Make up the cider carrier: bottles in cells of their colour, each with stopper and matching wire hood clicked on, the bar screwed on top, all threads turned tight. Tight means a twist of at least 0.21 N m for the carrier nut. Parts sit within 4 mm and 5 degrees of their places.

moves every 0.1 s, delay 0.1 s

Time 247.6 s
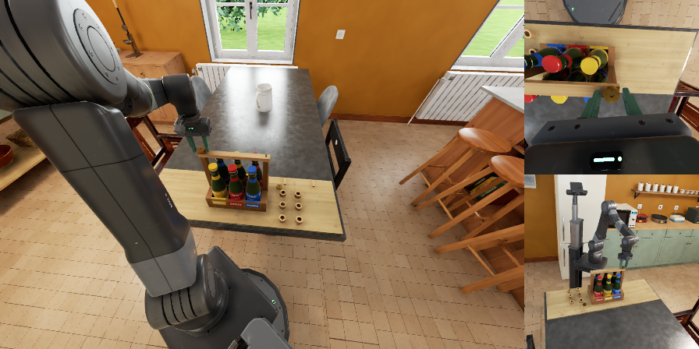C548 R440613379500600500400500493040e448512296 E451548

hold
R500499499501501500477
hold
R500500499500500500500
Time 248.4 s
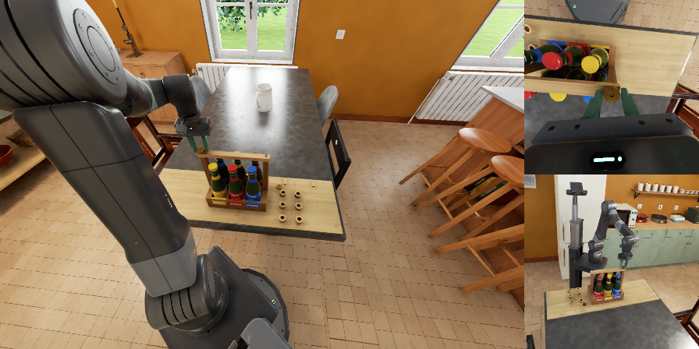C548 R440613379500600500400500492029e448512296 E451548

R500499499
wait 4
R500500499
hold
hold
R500500499500522500500
R500500499500544500500
R500500499500551500500
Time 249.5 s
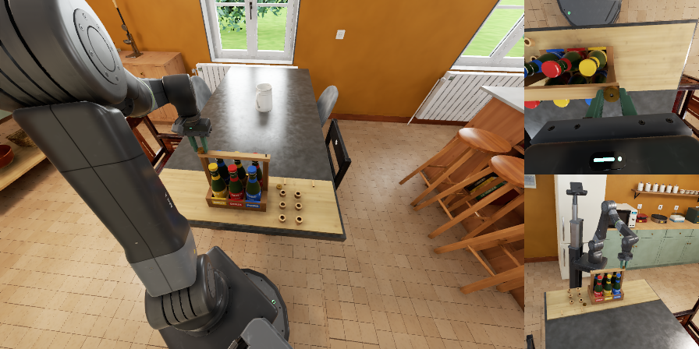C548 R440613379500600500403500524028e448512296 E451548

R500500499500551500500
R500500499500551500500
R499500499500551500500
R499500499500551500500
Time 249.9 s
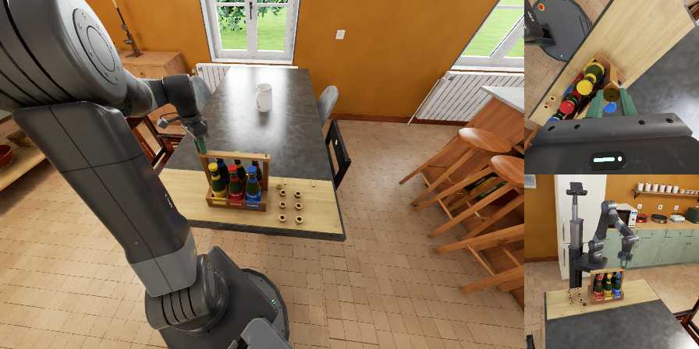C548 R441613379500600500448500585028e448512296 E451548

R499500499499552500500
R499500499499552500500
R499500499500551500500
R499500499500551500500
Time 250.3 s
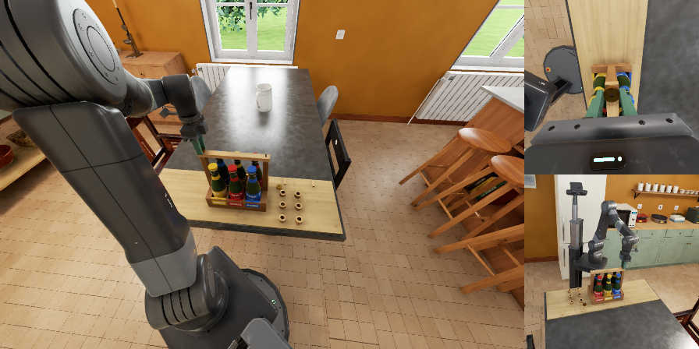C548 R441613379500600500514500599028e448512296 E451548

R499500500500552500500
R499500500500552500500
R499499500500551501500
R499499500501551501500
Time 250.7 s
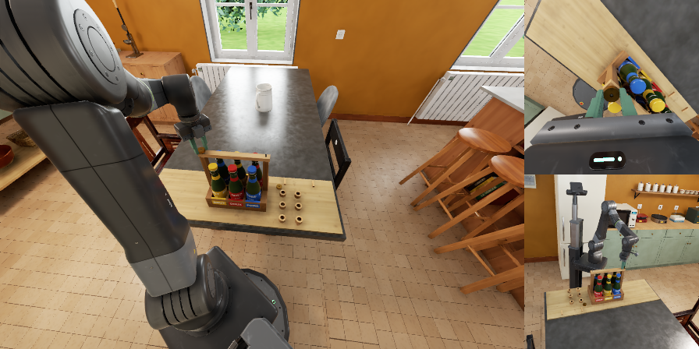C548 R440613379500600500580500560028e448513297 E451548

R500499500501551500500
R500499500500552500500
R500499500500552500500
R500499500500551500500
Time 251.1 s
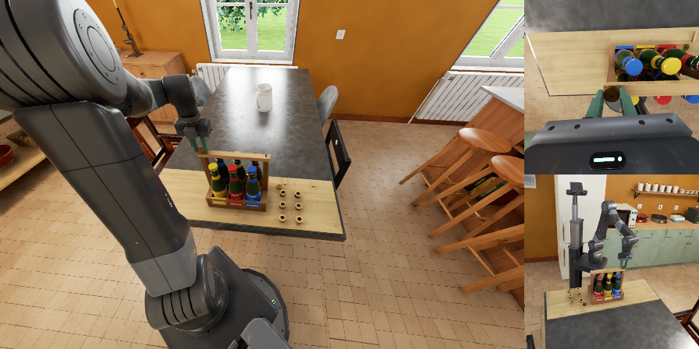C548 R440613379500600499597500477028e448513297 E451548

R500499500501551500500
R500499500501552500500
R500499500500552500500
R500499500500551500500
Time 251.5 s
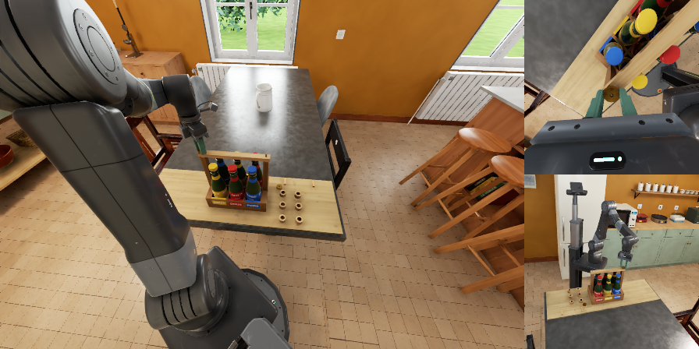C548 R440613379500600500561500420028e448512296 E451548

R500499500500551500500
R500499500500551500500
R500499499500552500500
R500499499500552500500
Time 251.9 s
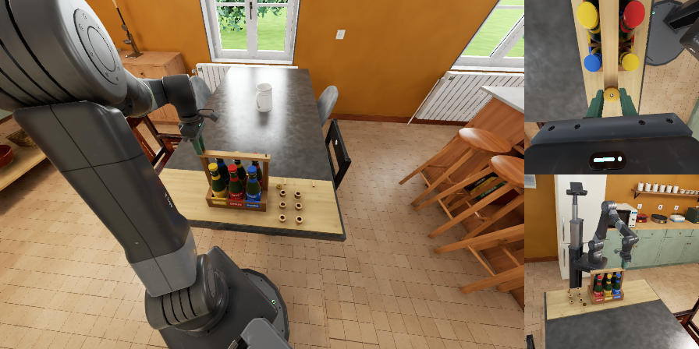C548 R440613379500600500487500401028e448513297 E451548

R500499499500548500500
R500499499500530500500
R500499499500512500500
hold
